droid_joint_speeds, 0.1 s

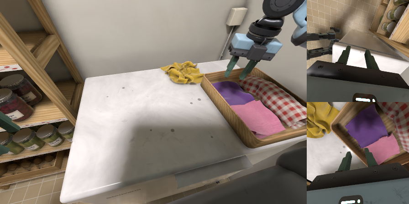R joints 133 68 -84 102 99 -103 65, 487 -392 133, 2 4 -100, -48 -87 -4, 40. L joints 143 59 -93 122 -73 97 -26, 419 262 132, 0 1 -100, 100 0 0, 44. Torso joints 341. Base. Camera 212 -21 390, 65 -18 -74, -26 -96 0

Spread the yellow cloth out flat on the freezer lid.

[-0.06, -0.46, -0.03, -0.31, -0.10, 0.05, 0.50, 0.63, 0.00, 0.00, 0.00, 0.00, 0.00, 0.00, 0.00, 0.60, 0.000, 0.000, 0.000, 0.00]
